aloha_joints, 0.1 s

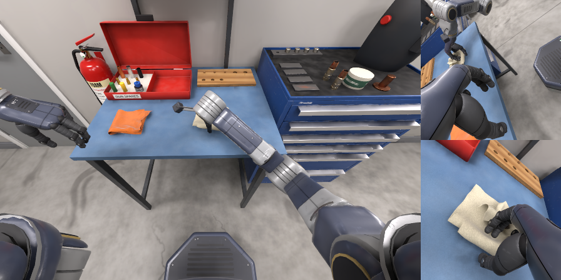R joints 1 52 -50 87 6 -100 56, 552 -1 868, 5 -1 -100, 99 -14 5, 36, tips 15 22 124, 24 72 125, 7 72 125, -10 40 66, -21 39 59. L joints 86 91 -69 83 127 -105 -76, 363 392 1000, 0 0 -100, -8 100 0, 65, tips 15 -7 124, 24 -86 125, 7 -87 125, -10 -41 66, -21 -39 59. Torso joints 485. Base. Head 0 52. Camera 108 2 1340, 61 0 -79, 0 -100 0
[1.495, 1.584, -1.211, 1.447, 2.213, -1.834, -1.325, 0.68, 0.015, -0.007, 0.124, 0.024, -0.086, 0.125, 0.007, -0.087, 0.125, -0.010, -0.041, 0.066, -0.021, -0.039, 0.059, 0.009, 0.915, -0.869, 1.525, 0.112, -1.737, 0.969, 0.37, 0.015, 0.022, 0.124, 0.024, 0.072, 0.125, 0.007, 0.072, 0.125, -0.010, 0.040, 0.066, -0.021, 0.039, 0.059, 0.485, 0.000, 0.000, 0.000, -0.001, 0.907]

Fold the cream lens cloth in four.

[1.495, 1.584, -1.211, 1.447, 2.213, -1.834, -1.325, 0.67, 0.015, -0.007, 0.125, 0.023, -0.086, 0.125, 0.007, -0.086, 0.126, -0.010, -0.041, 0.066, -0.021, -0.039, 0.059, 0.009, 0.913, -0.870, 1.525, 0.111, -1.735, 0.970, 0.37, 0.015, 0.021, 0.124, 0.024, 0.072, 0.125, 0.007, 0.072, 0.125, -0.010, 0.040, 0.066, -0.021, 0.039, 0.059, 0.485, 0.000, 0.000, 0.000, -0.001, 0.907]
